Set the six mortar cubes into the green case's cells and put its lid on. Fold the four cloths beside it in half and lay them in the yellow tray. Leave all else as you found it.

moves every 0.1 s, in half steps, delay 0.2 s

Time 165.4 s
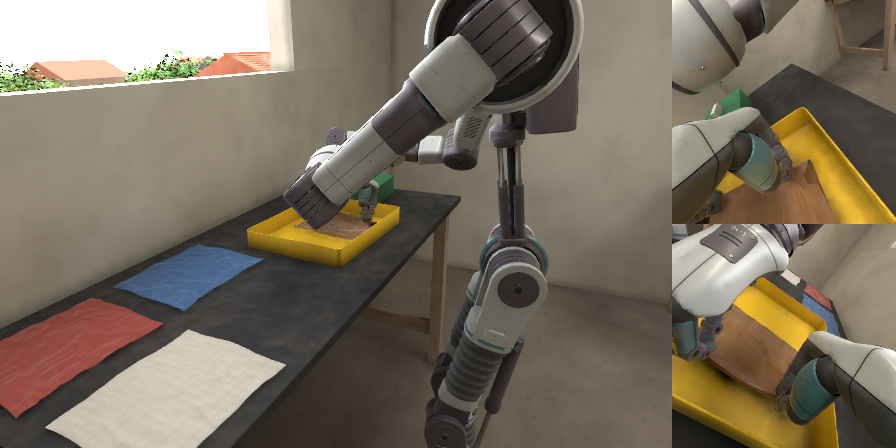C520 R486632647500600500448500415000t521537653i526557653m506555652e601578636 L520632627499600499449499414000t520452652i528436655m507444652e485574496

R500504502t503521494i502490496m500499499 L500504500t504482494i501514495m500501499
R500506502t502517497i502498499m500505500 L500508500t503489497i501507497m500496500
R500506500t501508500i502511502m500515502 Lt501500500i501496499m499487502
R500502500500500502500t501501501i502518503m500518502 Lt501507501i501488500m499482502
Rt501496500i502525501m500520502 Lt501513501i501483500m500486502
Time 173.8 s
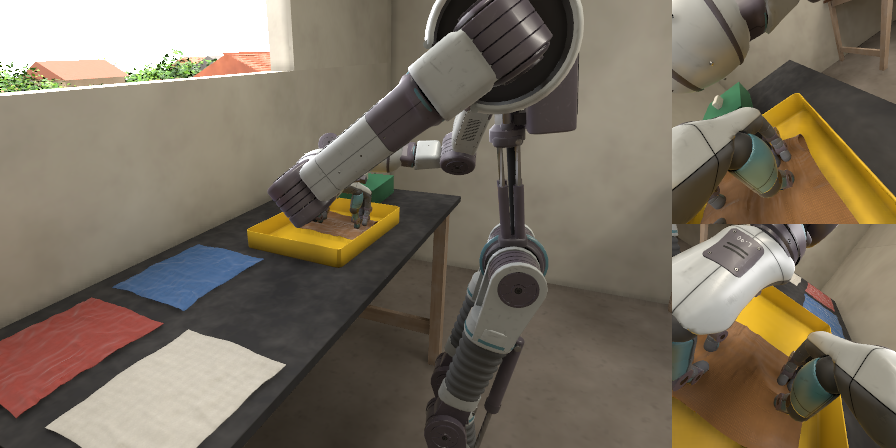C520 R481635636501600500448501415015t521540653i529576654m506576654e598581633 L513635620500600499449499414016t521460653i530424654m506424654e478570489

L500502500
R500504500
R502504502 L502502502
R503504507
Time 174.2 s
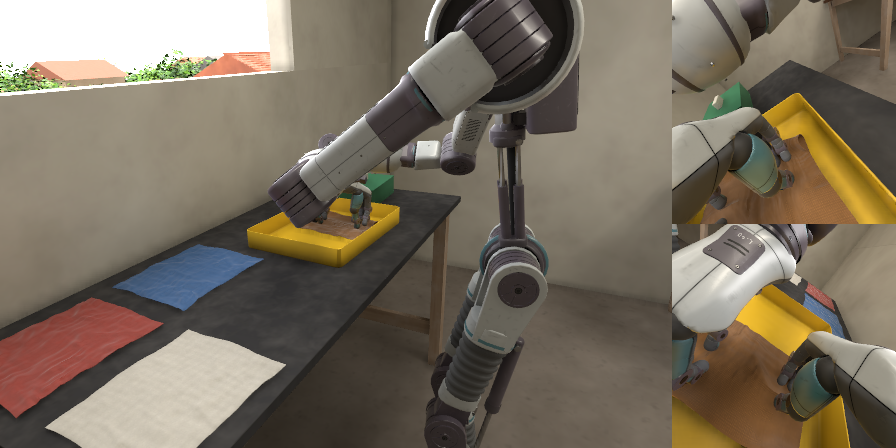C520 R481636636501600500448501415015t521540653i529576654m506576654e598582633 L513635620500600499449499414016t521460653i530424654m506424654e478570489

R504504509 L503502505t500499500i499500501
R504502511i501500501 L505502507
R506502511t500498501 L504502509t501499500i500499501
R506504511 L502502509
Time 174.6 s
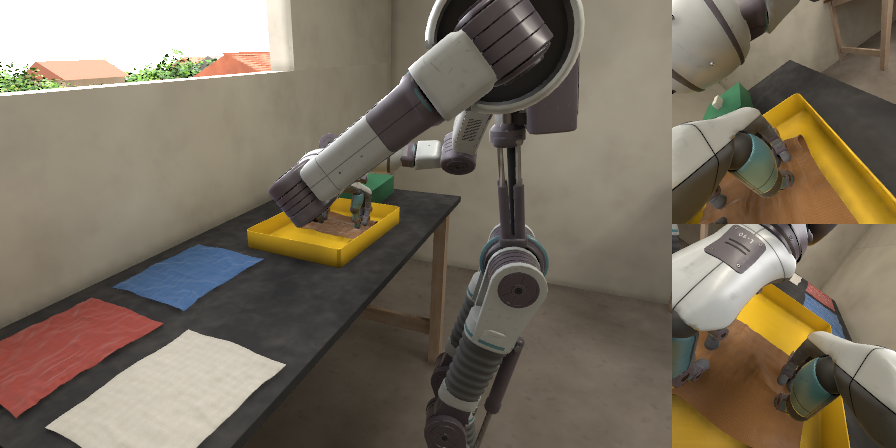C520 R481636636500600500448501414015t521541653i530576654m506576654e598581633 L514635620500600499449499414015t521460653i530426655m506424654e478570490

R506504511i500499500 L502502509i500497500
R506504511 L503502507
R504502511 L503502507i500497500
R504502509 L503502507i500497501
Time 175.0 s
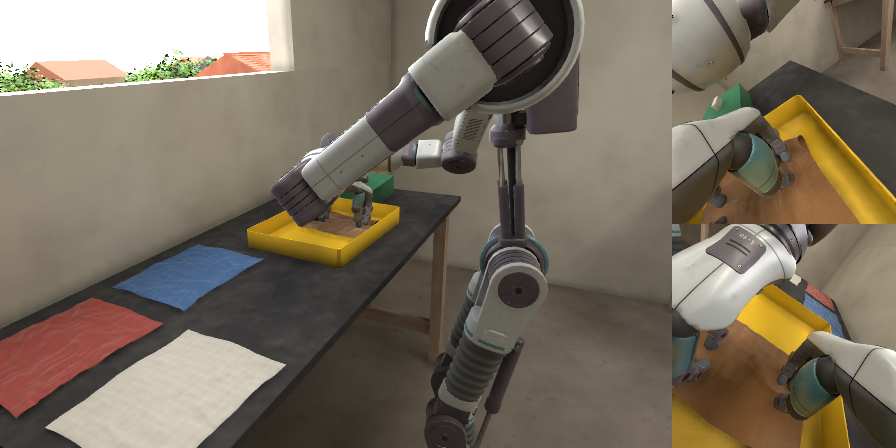C520 R482636638500600500448500415015t521540653i530576655m506576654e599581634 L515635622500600499449499414014t522460653i530426655m506424654e479570491

R503504507 Lt499500500
R503504507 L501502504i501498501
Ri499500500
hold
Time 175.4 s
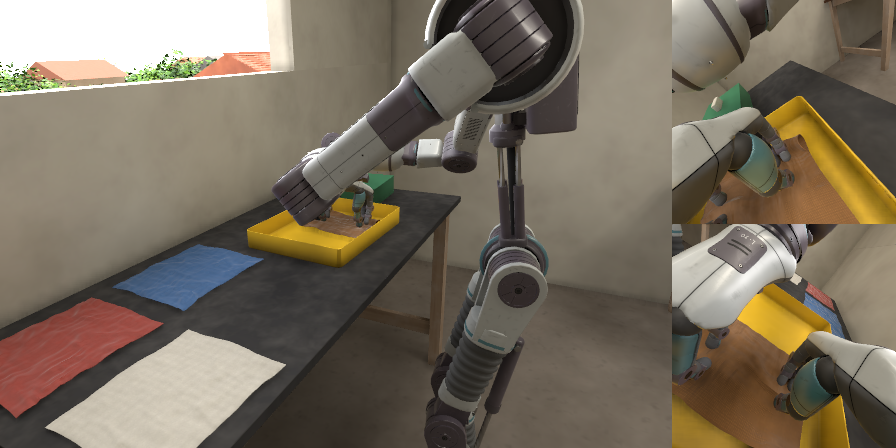C520 R483636640500600500448501415015t521540654i530576655m506576654e599580634 L515635623500600499449499414015t522460653i529424655m506424654e480570492

hold
R498502498i500500499 L500502498
R497504495 L499502496
R494504491t501499499 L495502493i500498500
R493502486 L494502491
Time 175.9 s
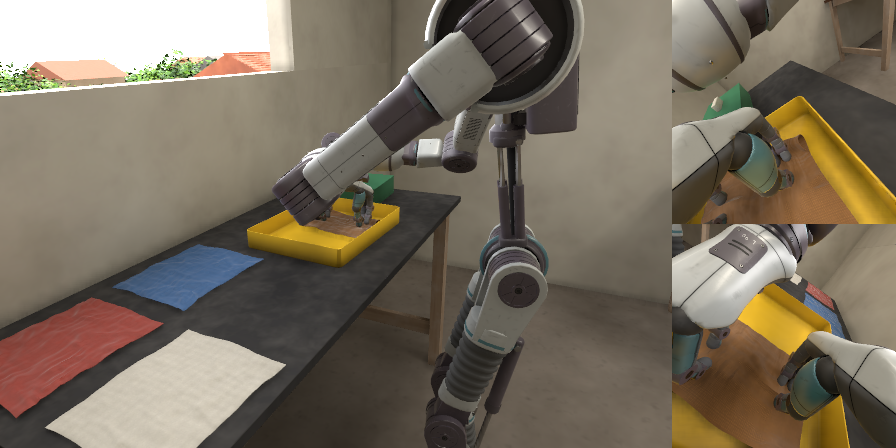C520 R483636640501600500448501415015t521540654i529575655m506576654e599580634 L515635623500600499449499414015t521460653i530424655m506424654e480570492

R491502482 L493502486
R489502482i500502501 L491502486i500501500
R487502481t500506499i500499500m500499500 L491502486
R487502481t501511497i500495498m500497499 L493502486i499502500
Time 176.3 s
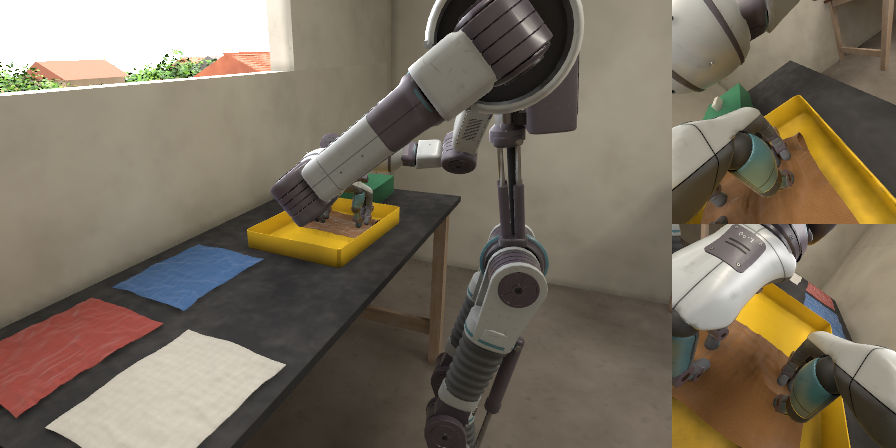C520 R482636638501600501448501415016t522539653i529575654m506576654e598581633 L514635621500600499449499414016t521460653i530422655m506424654e479570490

R490502480t501515496i500492497m500496498 L493502484
R490502480t501510497i500495498m500497499 L491502484
R489502482t500504499i500498500m500499500 L491502486i500501499
R489504482t498488504i500507503m500504502 L493502486
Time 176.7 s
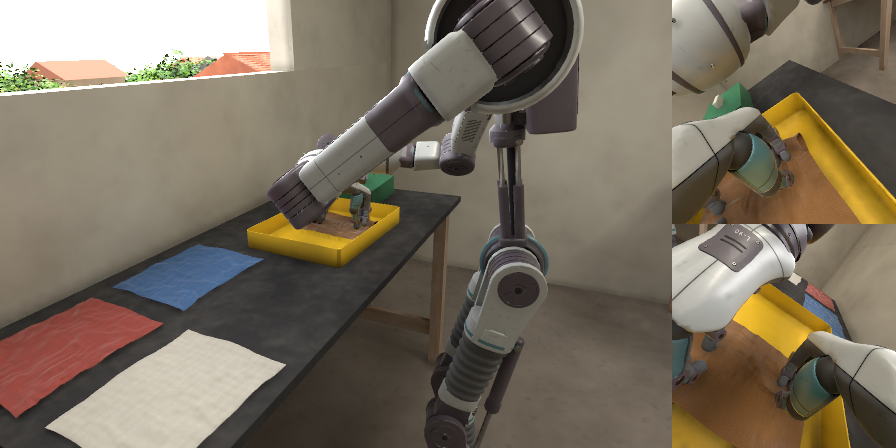C520 R479636633501600501448501415003t523549650i529571652m506573653e597582632 L513635618500600499449499414016t521460653i529423655m506424654e478570487

R489504482 L493502486
R491504484t499490503i500507503 L492502488t501500500
R493506484t500493501i501507502m500504501 L494502491
R494506487t500495501m500504501 L494504491i500500501
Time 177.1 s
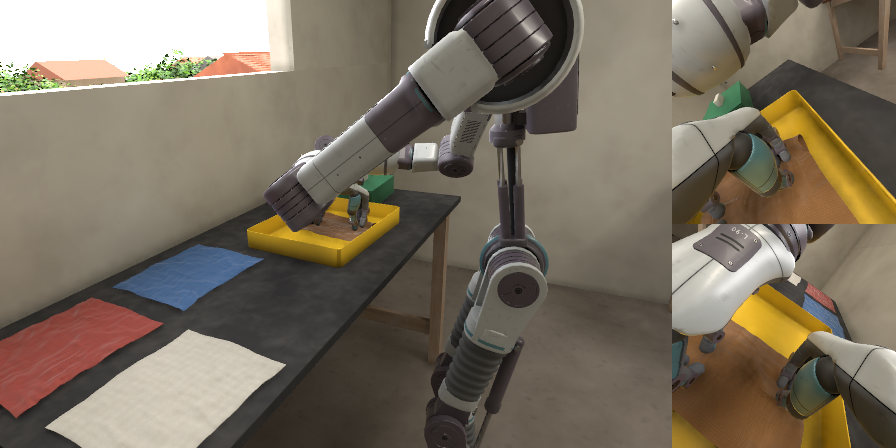C520 R477636629500600501448501415006t521546652i529571653m506573653e595583631 L511635615499600499449499414015t521460653i529424654m506424654e476570484

R496504491t500494502i501507502m500504502
R497504495i500507502m499503502 Lt500501500
Ri500507502 Lt500502500i501500500
Rt500494501i500507502 Lt500501500
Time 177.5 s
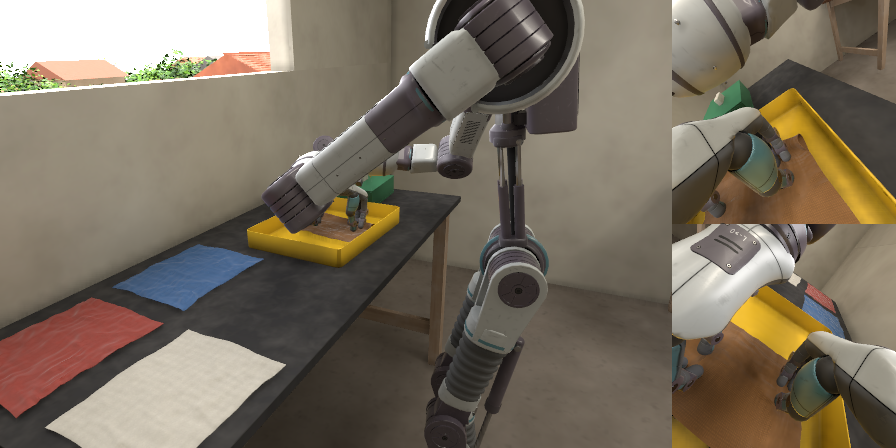C520 R476636627500600501448501415012t521542652i530573654m506575654e594584630 L510635613500600499449499414014t521459653i529424655m506424654e476571482

hold
hold
R500498500m500502501 L498496500
R500490500i500507501m500503501 L498486498t500501500i500499500m500499500
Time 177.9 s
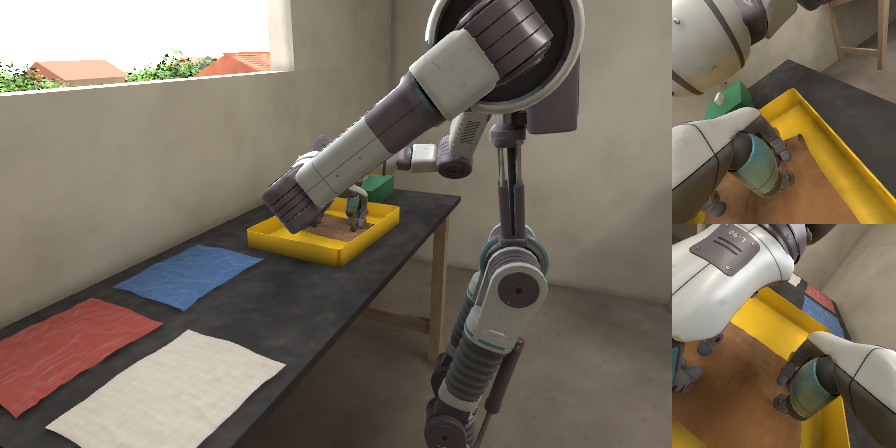C520 R475636627500600500448501415016t521539654i530575655m505576655e594584630 L510635613500600499449499414015t521460653i530425655m506424654e476571482

R497480495t500499500i500506500m500503501 L495478493
R492476490t500502499i500499499m500500499 L491476486t500501500i500499500m500499500
R487482483t500501499m500500499 L485484475t500501500m500499500
R482492476i500496499 L478494465t500501500i500499500m500499500
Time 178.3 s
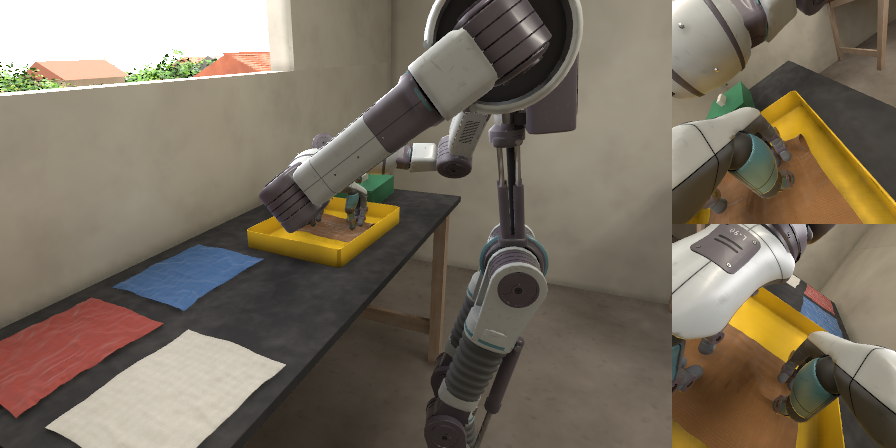C520 R475634626500600500448501415024t521536654i530582656m505579656e594583631 L509632613500600499449499414017t521461653i530424655m506424654e474570482

R481498474500498500500t500498500i500500499m500502500 L473500462t500501500i500498500m500498500
R479500473t500499500i500500499 L473500462t500501500m500499500
R481498474t500497500i500503500m500503500 L475500460t500502500m500498500
R483498472t500499500i500501501m500501500 L477502461m500499500
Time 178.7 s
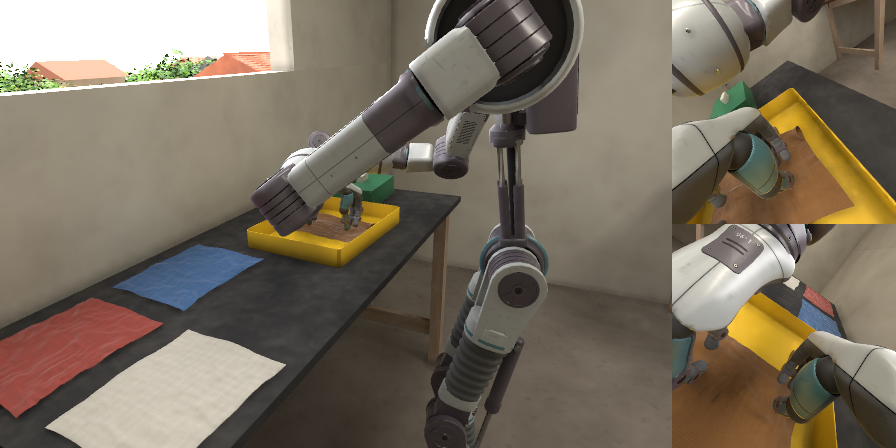C520 R471631621500600501449501414022t521537653i530579654m505579655e591584630 L504630605499600499449499414019t521462653i530422655m506422654e472569475

R484500477t500497500i500503501m500502500 L480504466i500499500m500499500
R485502481i500502500 L483504472498500500500
R490506488 L489506484
R495510495 L493508493
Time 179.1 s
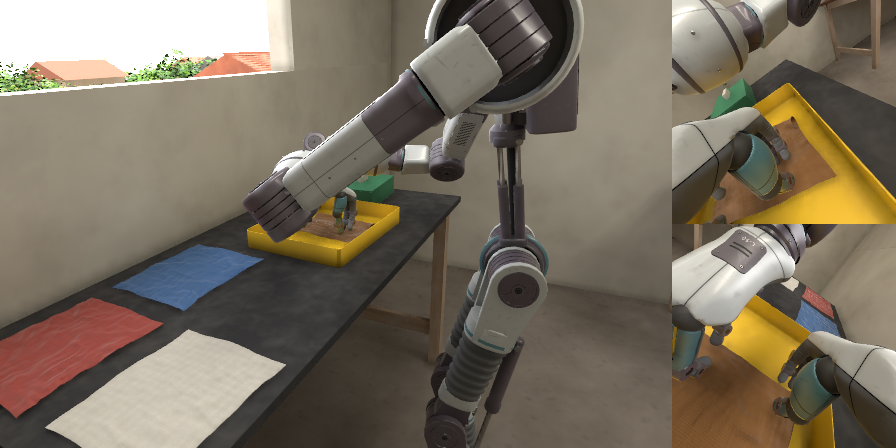C520 R467631616500600501449501414027t521534653i530582655m505581655e587585629 L499630597499600499449499414022t521463653i530421655m506421654e469569466

L498508498
L500504500
hold
hold
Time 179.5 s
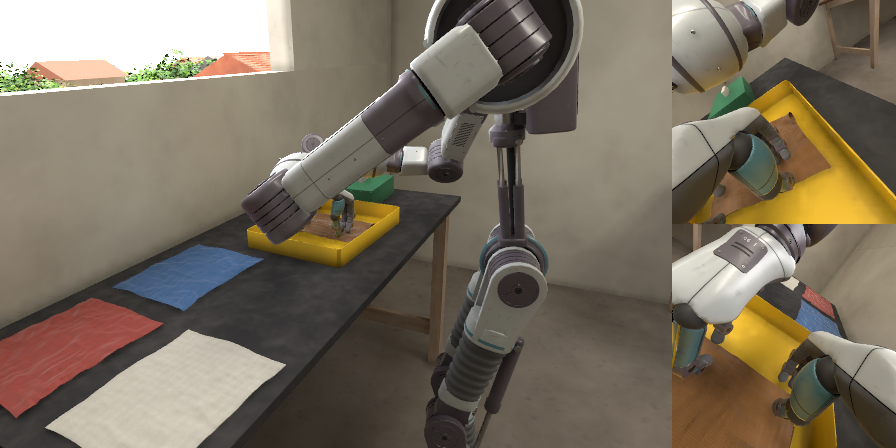C520 R466632615500600500449501414029t521533653i530583655m505582655e586586628 L498632595500600499449498414023t521464653i530421655m506421654e469569464

hold
hold
R502502500
hold
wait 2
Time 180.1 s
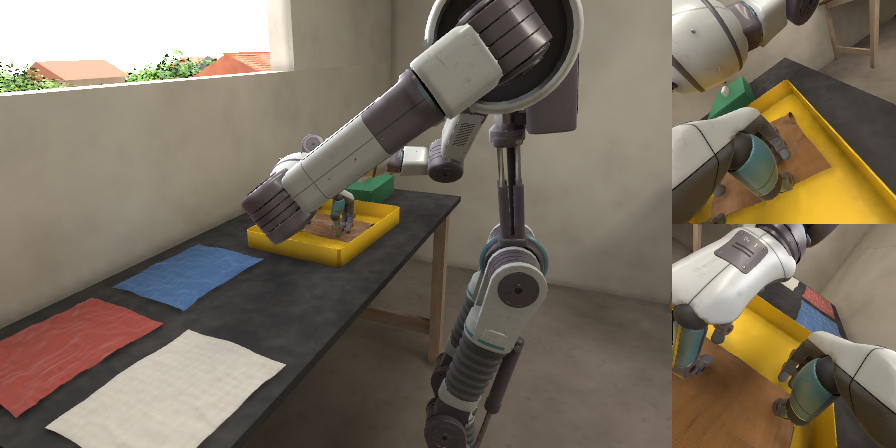C520 R467632615500600500449501414029t521533653i530583655m505582655e586586628 L498632596499600498449498414023t521464653i530421655m506421654e469569464

R509504516498502500500 L503502505502504500500
R517508530498504500500 L505506507
R514514523 L505512507
R505514507 L502514502500502500500e499498504
R500512500 L500512500
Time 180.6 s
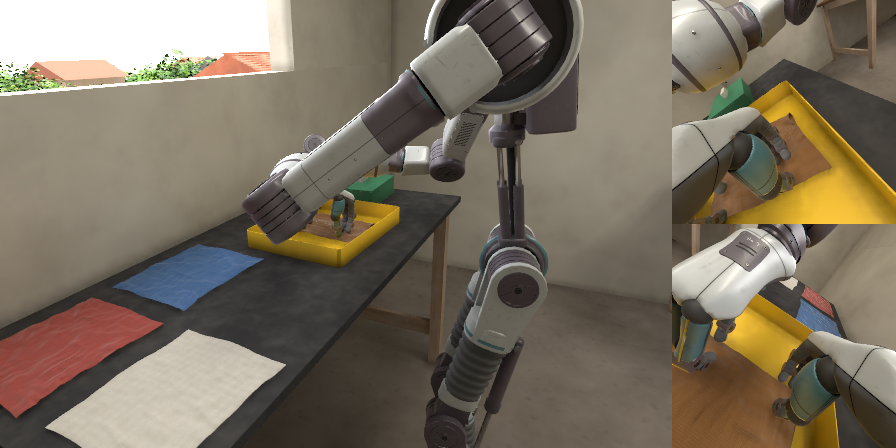C520 R468633618501600500448500415029t521533653i530583655m505582655e588586628 L498632596499600499447499415023t521464653i530421655m506421654e469569465

R498506500
hold
R500502500 L500500500
hold
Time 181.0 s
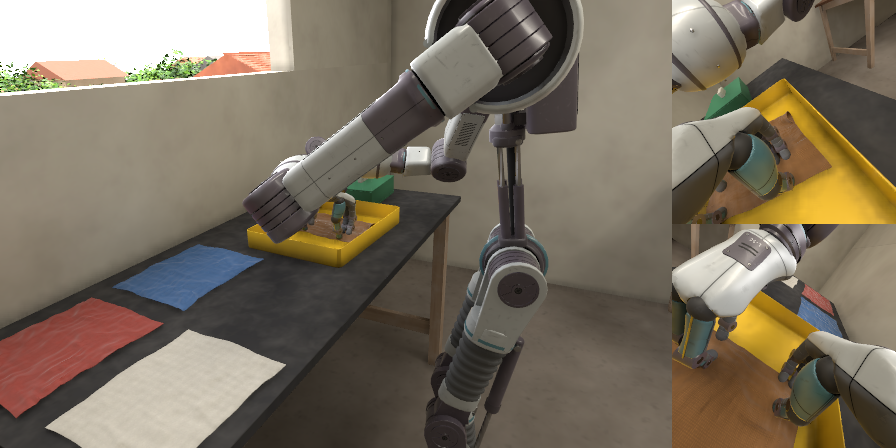C520 R469635619500600500447500415029t521533653i530583655m505582655e589586628 L499634597499600499446499416023t521464653i530421655m506421654e469569466

hold
hold
R500502500 L500504498
R500504500 L500506500
R500506500 L500506500
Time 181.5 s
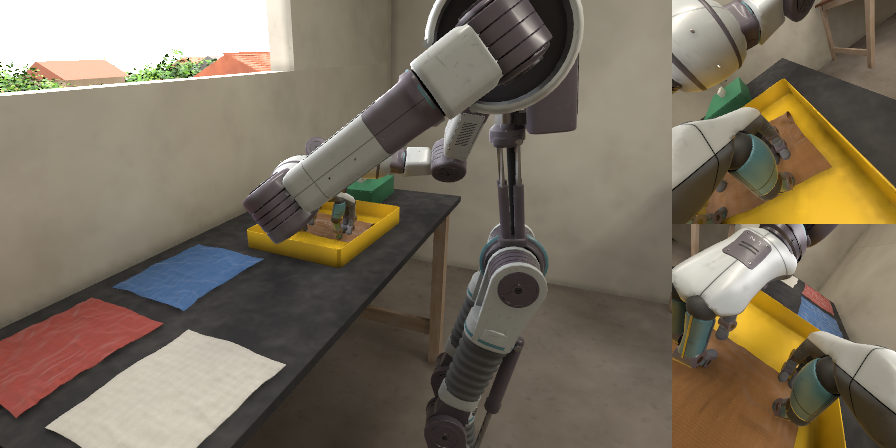C520 R469635619500600500447500415029t521533653i530583655m505582655e589586628 L499634597499600499446499416023t521464653i530421655m506421654e469569466

R500508500 Li499500500
Li499499500
L498506500
Rt501500500 L498506500
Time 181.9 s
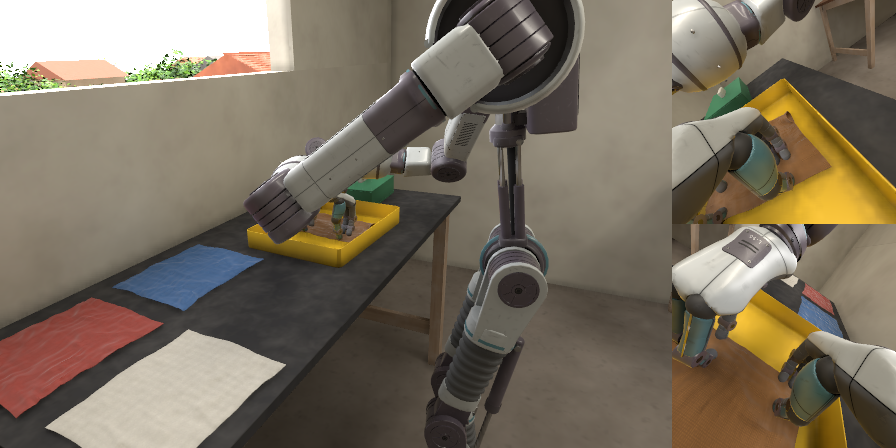C520 R469636619500600500447500415029t521534653i530583655m505582655e589586628 L499635597500600500446500416022t521463653i530421654m506421654e470569466

R500506500
hold
Rm501501500
Rt501500501 L498506500i501499501m501499501
Ri500499500
Rt501501501i500498500m500498500 Lt500499500i500500501m500501500
Rt501504500i500495500m500495500 Lt500496500i500504500m500505500
R500506500t501506500i500495500m500495500 Li500506500
Rt501507500i500495500m500494500 L498506500t500496500i500506500m500505500
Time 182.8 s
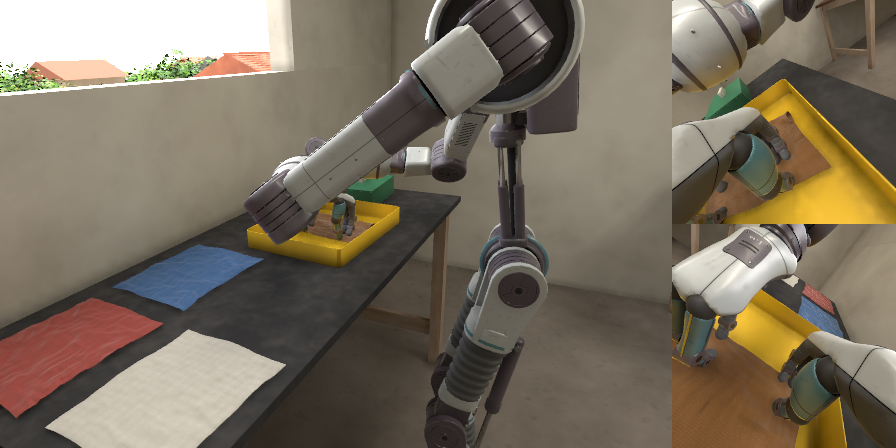C520 R469636619501600500447500415028t521534654i530582655m506583655e589586628 L499635597500600500446500416022t521463653i530421655m506421655e470569466

Ri500495500m500494500 Lt500496500i500506500m500505500
Rt500506500i500495500m500494500 Lt500496500i500506500m500505500
R500504498t500507500i500495500m500494500 Lt500496500i500506500m500505500
Rt500507500i500495500m500494500 L498504500t500496500i500506500m500505500
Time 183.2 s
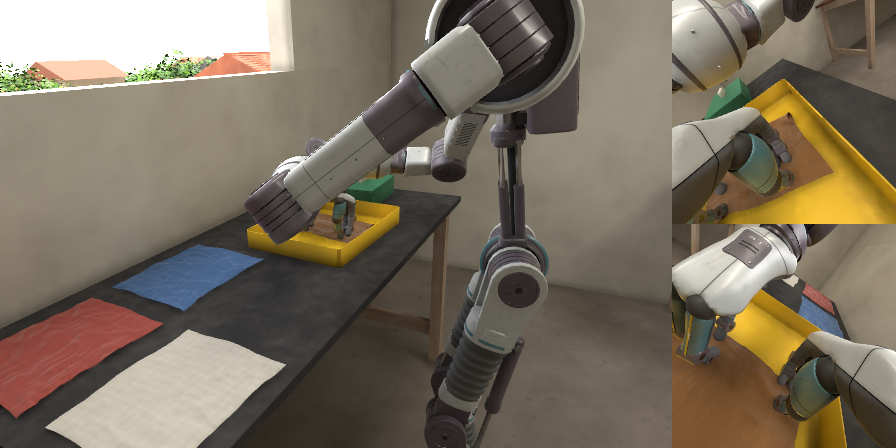C520 R469636619501600500447501415018t521538654i530577655m506577655e589586628 L499635597500600500446500416013t521459653i530427655m506426655e470569466

R498506500t500507499i500494500m500494500 Lt500496500i500506500m500505500
Rt500507499i500494500m500494499 L498506500t500496500i500506499m500505500
Rt500507499i500494499m500494499 Lt500495500i500505499m500506500
Ri500494500m500494500 Lt500495500m500506500
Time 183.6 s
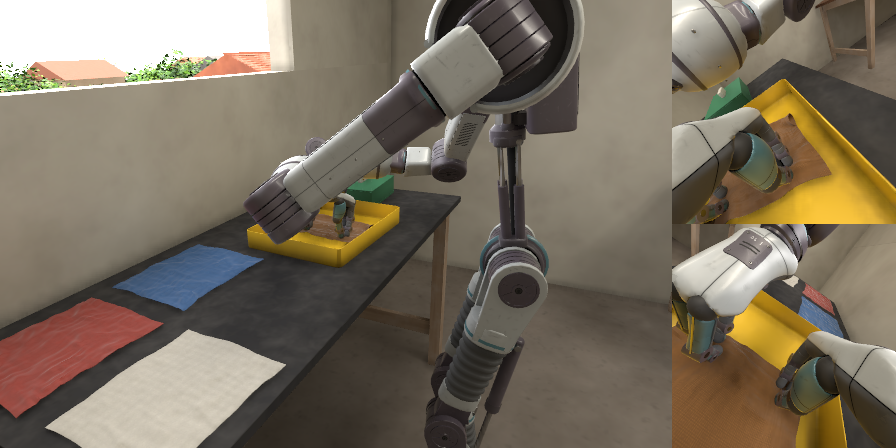C520 R469636619501600500447500415003t521546654i530570655m506568655e589586628 L499635597500600500446500416000t521454653i530434655m506433655e470569466

Rt500501500i500494500 Lt500494500
Rt500503499i500498499m500499499 Lt500493499
Rt501513496i499493497m500496497 Lt501492498i500505498m500502499
Rt502523492i499489495m500493496 Lt502484494i499511496m500505497
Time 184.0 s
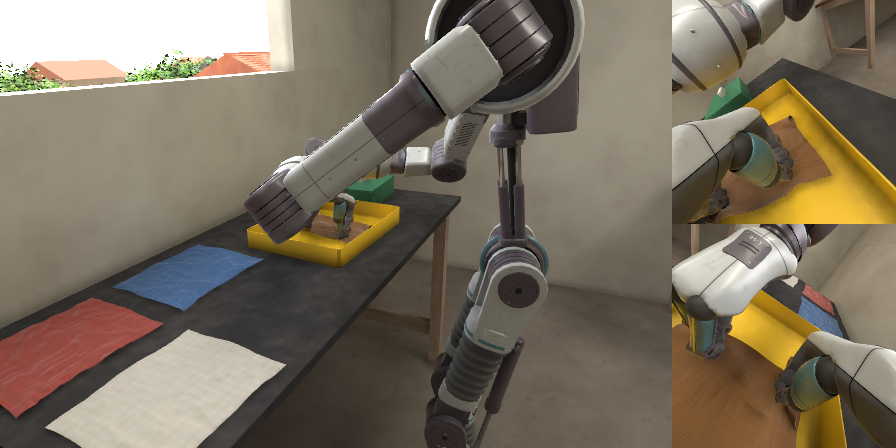C520 R469636619500600500447500415000t521549654i530564655m506563655e589586628 L499635597499600500446499416000t521452654i530437655m506439655e470569466

Rt503528489i499486493m501491496 Lt503476490i499517493m500508495
R500506502m501492496 Lt504474489i498518492
Lm501508496
L500506500
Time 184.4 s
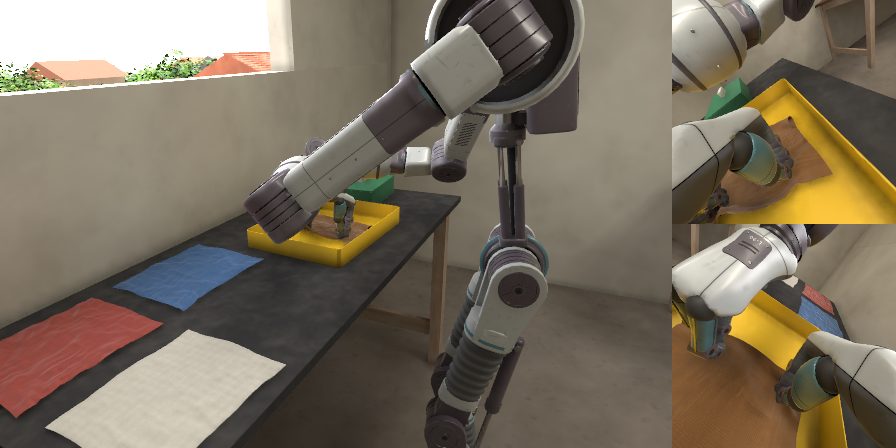C520 R469636619500600500447500415000t520549654i530560654m506562654e589586628 L499635597499600500446499416000t520450654i531438655m505439655e470569466

R500506500
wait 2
R500502500 L500502500
R500496500 L500496500
R500490500 L500490500
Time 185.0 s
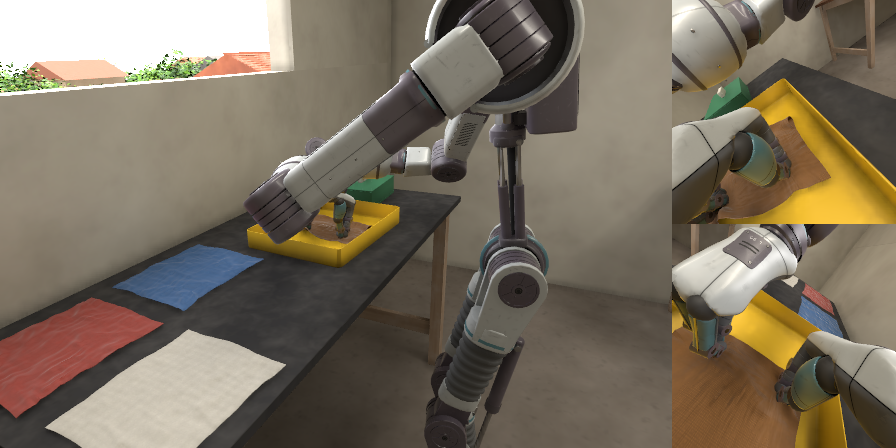C520 R469636619500600500447500415000t520550653i530562655m506562655e589586628 L499635597500600500446499416000t519449653i526437655m506442653e470569466

R502482502 L500482502
R504478503i499485493 L502478502
R503474505 L505474505
R505474507 L505474505
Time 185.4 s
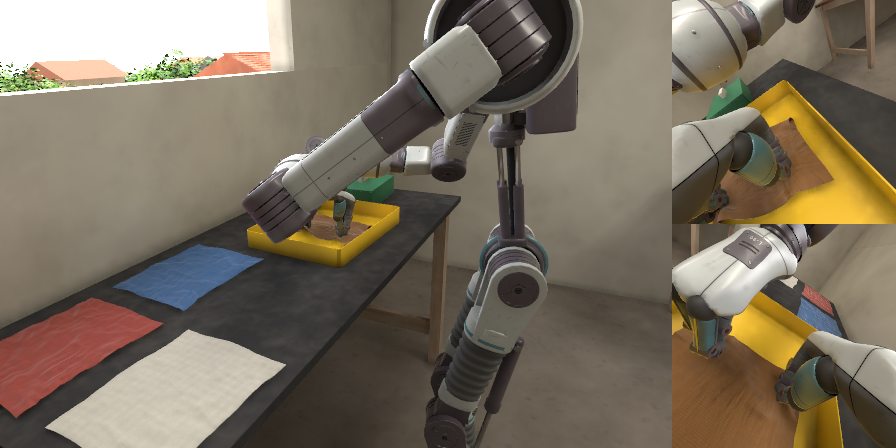C520 R469634619500600500447500415000t521551653i530562655m506562655e589585629 L499633597499600499446499416000t519448653i526437655m506442653e469569466

R505476507 L505476507t503500500i504499500m500494501
R503480505 L503482505
R502484502 L502484502i503499500m500494501
L500490500t502493498i501505498m500499500
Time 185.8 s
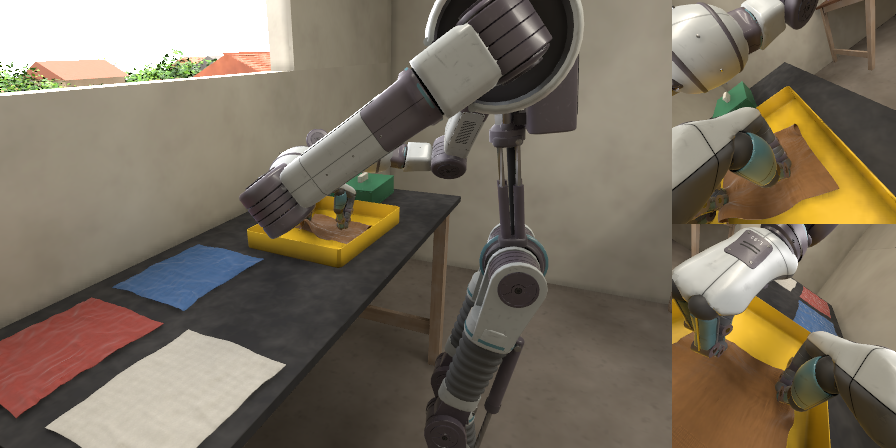C520 R470628620500600500447500415000t520551653i529563655m506562655e590584631 L499627598499600500446499416000t519449653i527436655m506441653e468567467

Rt504525490 Lt502495499i500504499
R500502500 Lt501497499i500502499m500501500
Lt501499500
Li500501499
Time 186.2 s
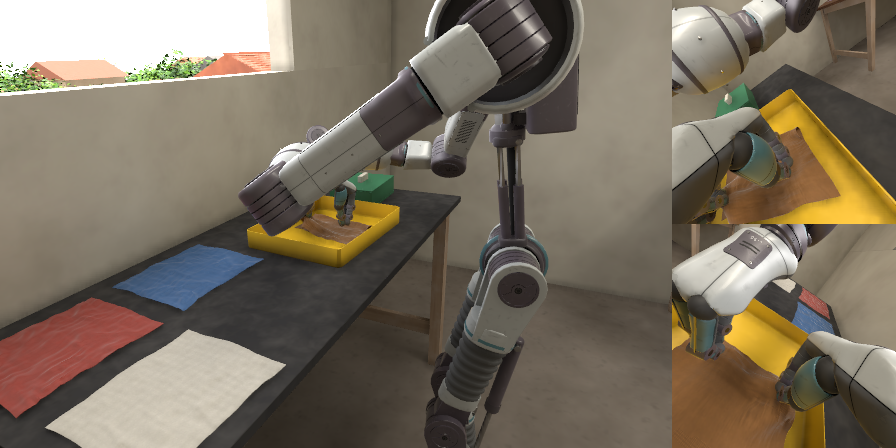C520 R470626620500600500447500415000t520551653i529563655m506562655e590583631 L500625598499600499446499416000t520448653i530435655m505436654e467566467

hold
Lt501498499
Rt502501500i501499499m500504501
hold
Rt502503499i501497499m500502500 Lt501497499i500503499
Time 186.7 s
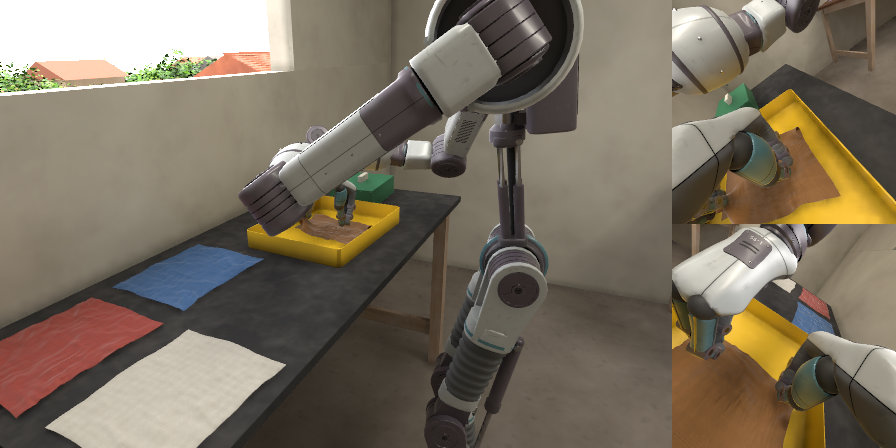C520 R470626621500600500447500415000t520553653i529564655m506560654e589583631 L500625598499600499446499416000t520448653i530434655m505436655e467566467

Rt502509497i500493498m500499499
Rt501506498i500494498m500499499
Rt501502500i499497499m499500500
Rt501500499i500499499m500501500
Rt501501499
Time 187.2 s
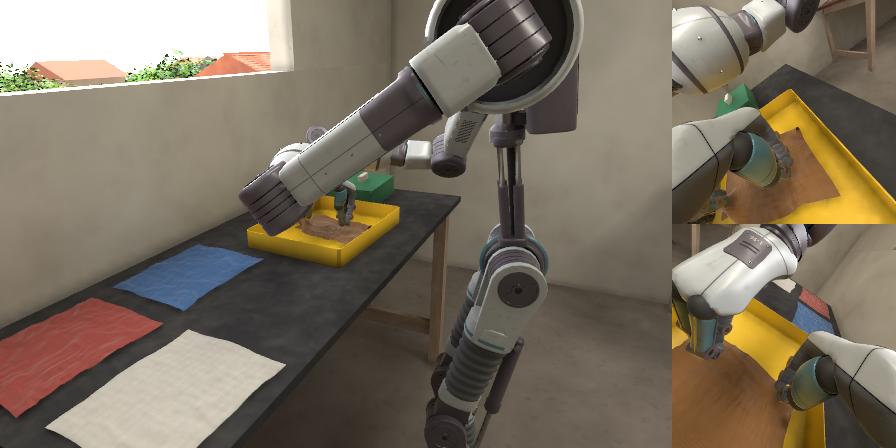C520 R470626621500600500447500415000t521552653i530565655m506563654e589583631 L500625598499600499446499416000t520448653i531435655m505436654e467566467

hold
Rt501503499i500497499m500499500
Rm500499500
L500502500t501500500i499500500m500499500
L498504498t501502500i500498500m500497500
L497506493502502498500t501508500i500493500m500493500
L496508491502504498500t501504500i500497500m500497500
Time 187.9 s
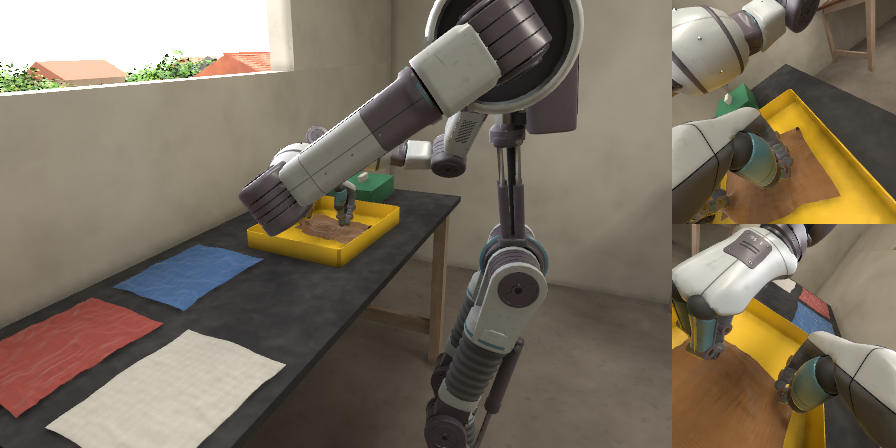C520 R470626621500600500447500415000t521551653i531565655m506563654e589583631 L500625598499600499446499416000t520448653i531435655m505436654e467566467

L498510491t501505500i500495500m500495500
L497508493502502498500
L497508493502504498500t500506500i500494500m500494500
L495508493t500502501i499498500m500497500
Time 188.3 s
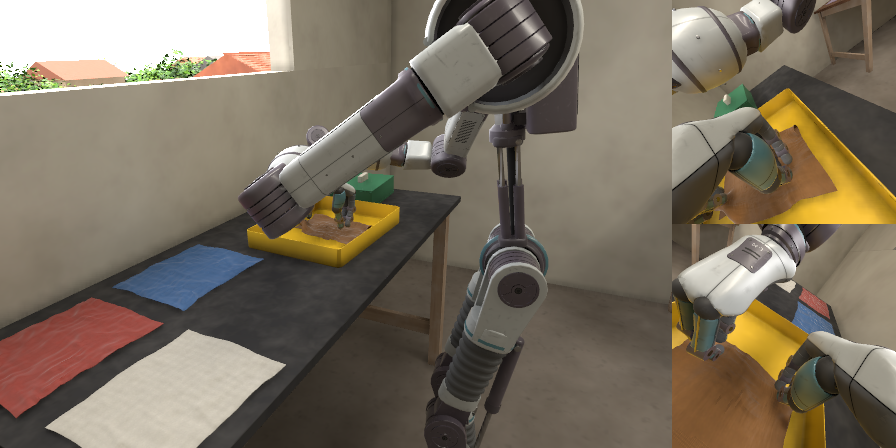C520 R470626621500600500447500415000t521551653i531565655m506563654e589583631 L499626597500600500445500416003t521454653i530430655m505431654e467567465

Ri500498499 L497510493500502498500t500505501i499496500m500495500
L497512493500502498500t500502500i500498500m500497500
L497516493502502500500t500505500i500495500m500495500
Rt500502499 L497520495502502500500t500507500i500493500m500493500
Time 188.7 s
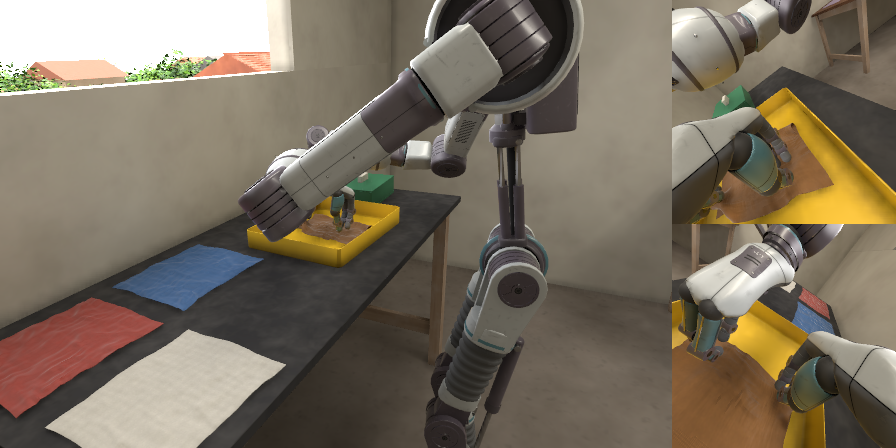C520 R470626621500600500447500415000t521551653i531565655m506563654e589583631 L498628595501600502443502418012t521458653i530426655m505426654e468568464

L499526496t500508500i500492500m500492500
L500524498
L500516500
hold
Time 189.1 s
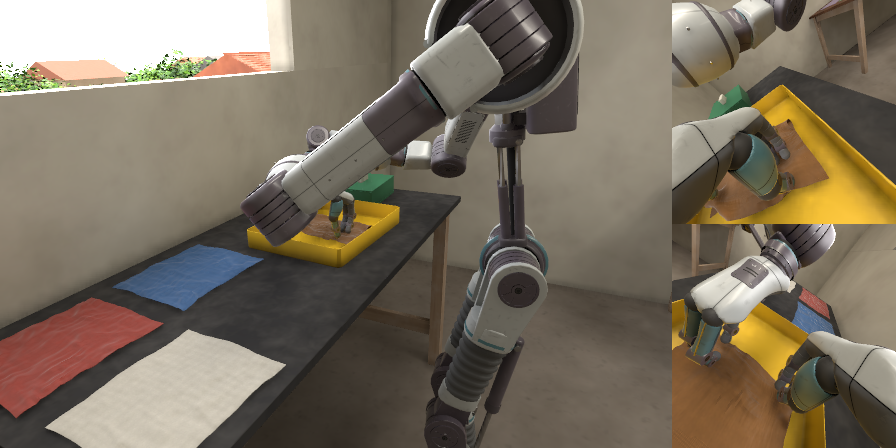C520 R470626621500600500447500415000t521551652i531565654m506563654e589583631 L498632594501600503442503419027t521466653i530418654m505418654e469569462

L500500500
hold
hold
hold
L500502500
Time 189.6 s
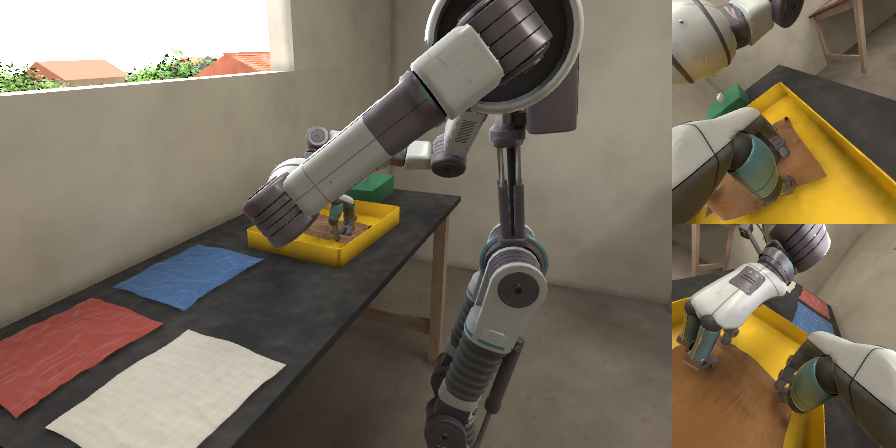C520 R470626621500600500447500415000t520551652i531565654m506563654e589583631 L498634594501600503442503419032t521468653i530415655m505415654e470570462

L500506500
L500508500
L500508500
Lt501501500
hold
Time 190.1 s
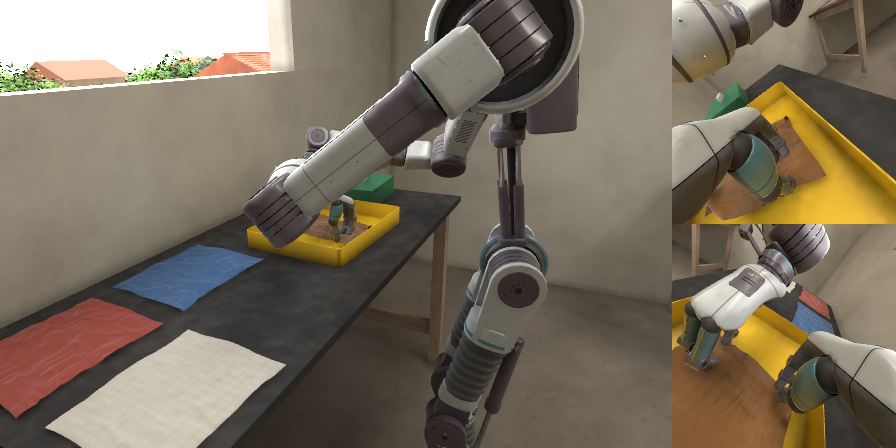C520 R470626621500600500447500415000t520551652i531565654m506563654e589583631 L498635594501600503442503419033t521468653i530415655m505415654e470570462

Rt501503500
hold
Lt501501501
L500506500m501500500
hold
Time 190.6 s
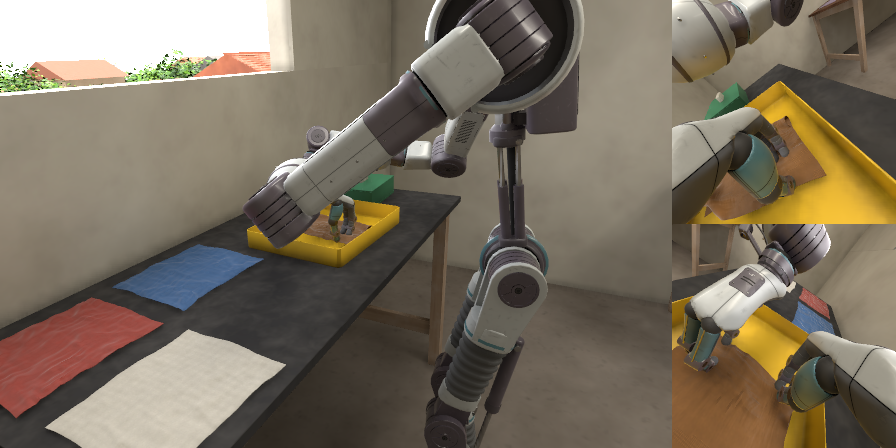C520 R470626620500600500447500415000t521552653i531565655m506563654e589583631 L498635594501600502442502419033t521468653i530415655m505415654e470570463

hold
hold
hold
Lm499500500
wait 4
Rt500502499
hold
hold
L500498498
L502492500t500499500i500502500m500501500
L503492505500500500500t500496499
L505496507498500500500t501488497i500507498m501503499
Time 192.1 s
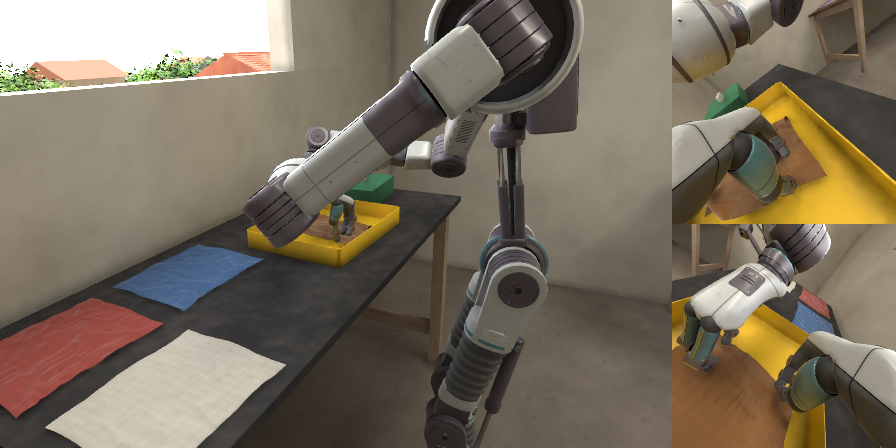C520 R470626621500600500447500415000t520552653i531565655m506563654e589583631 L498634594501600502442503419033t522469654i530415655m505415654e470570463

L505504505t500498500i500501500m500501500
L504508503t500499500i500501500
L502508500t500496499i500503500m500502500
L500504500t500501500i500499500m500500501
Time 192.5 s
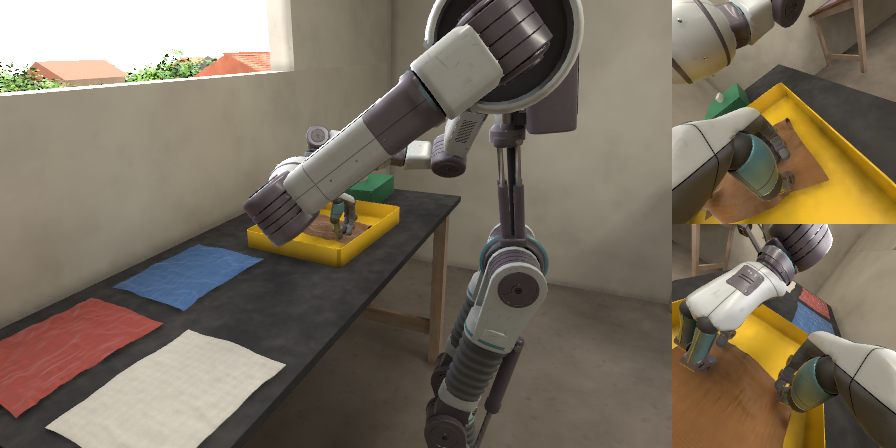C520 R470626621500600500447500415000t520552653i531565655m506563654e589583631 L499634595501600501442502419024t522463652i530419654m506417654e470570464

Lt499504501
hold
hold
Lt500501500
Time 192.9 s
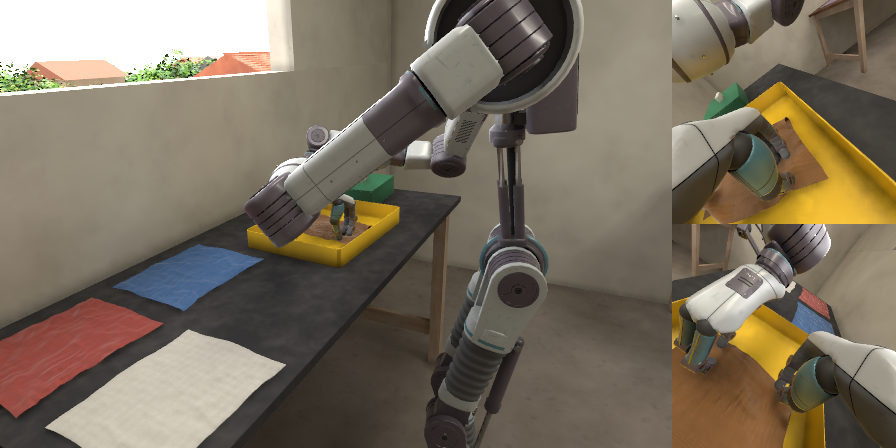C520 R470626621500600500447500415000t520552653i531565655m506563654e589583631 L499635595501600501442502419026t521464653i530419654m506418655e470570464

Lm500500499
L502502500
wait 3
L500504500
L500506500
Lm500500501
hold
L500508500i500500501
hold
Li500499501
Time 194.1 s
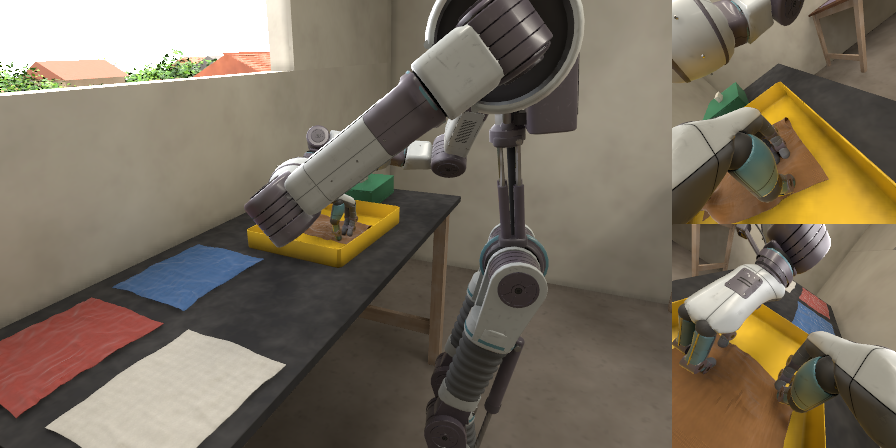C520 R470626620500600500447500415000t520552653i531565655m506563654e589583631 L499635595501600501442502419028t521466653i530418654m506418654e470570464

hold
Lt501500501
Li500498500m500499500
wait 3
L500508500500500500500
L500508500500500502500
Lt500501500
L500506498498500500500
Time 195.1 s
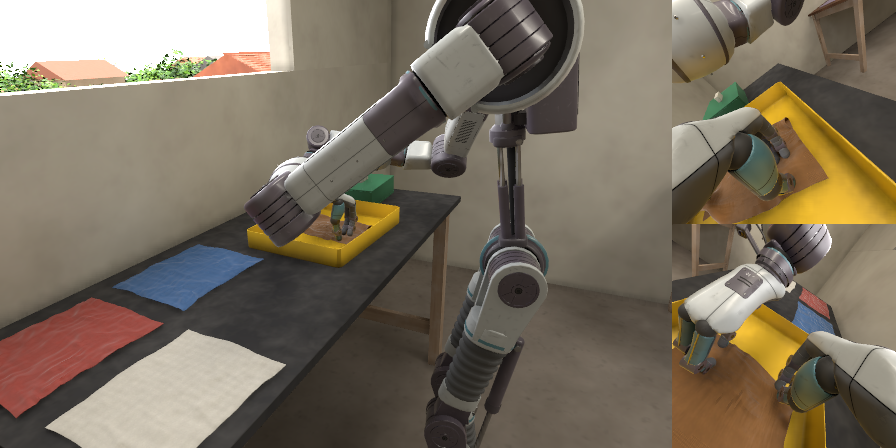C520 R470626620500600500447500415000t520552653i531565655m506563654e589583631 L499635596501600501442501419028t521466654i530418655m506417654e470570465

hold
L500506500500500500500
hold
Lt500500499
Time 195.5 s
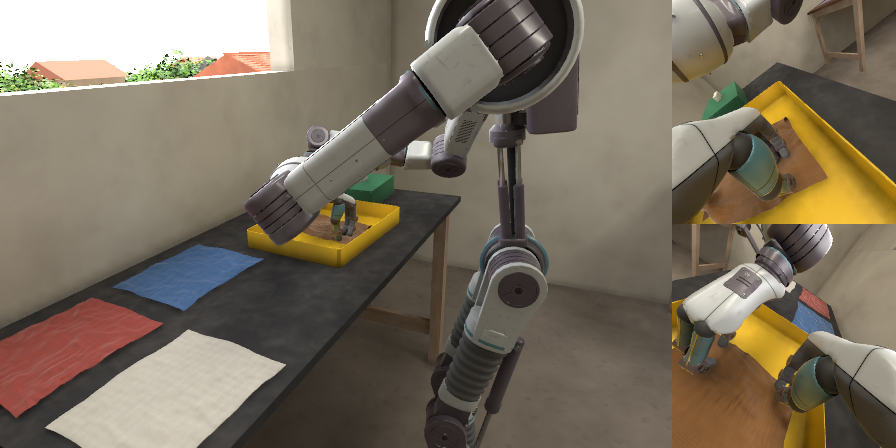C520 R470626620500600500447500415000t520552653i531565655m506563654e589583631 L499635595500600500442500419029t521466654i530417655m506417654e470570465

hold
Lm500500501
hold
Lt500498500i500503500m500503500
L500508498t500496501i500505500m500505500
Rt501503499 Lm500505500
Lt500496500i500505500m500505500
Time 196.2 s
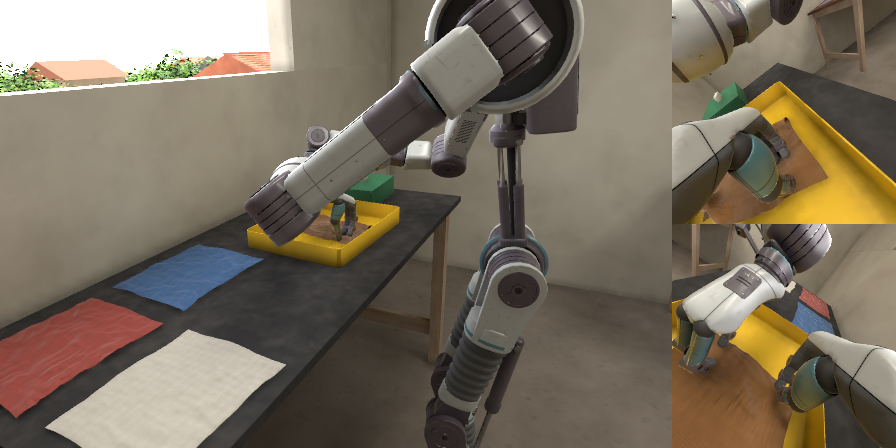C520 R470626620500600500447500415000t520552653i531565655m506563654e589583631 L499635596500600501442501419028t522466653i530418655m506419655e470570465

Lt500494500i500505500m500505500
Li500505500m500505500
Lt500495500i500505500m500505500
Lt500494499i500505500m500505500
